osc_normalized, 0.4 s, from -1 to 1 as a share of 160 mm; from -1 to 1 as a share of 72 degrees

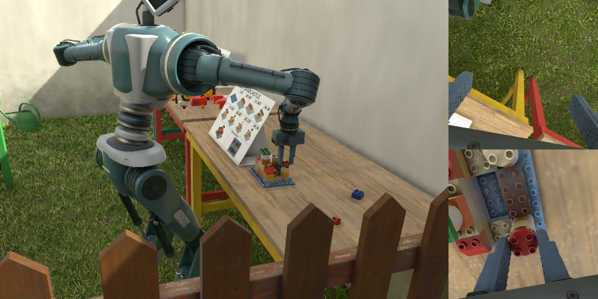R 418 -284 85, 0 1 -100, 91 -42 0, 30. L 199 431 283, 0 0 -100, -1 100 0, 110. Base. Camera -590 -1148 653, 59 72 -37, 78 -63 2

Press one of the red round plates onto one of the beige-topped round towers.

[-0.005, -0.001, -0.073, 0.000, 0.000, 0.000, 1.00, 0.000, 0.000, 0.000, 0.000, 0.000, 0.000, -1.00, 0.000, 0.000, 0.000]
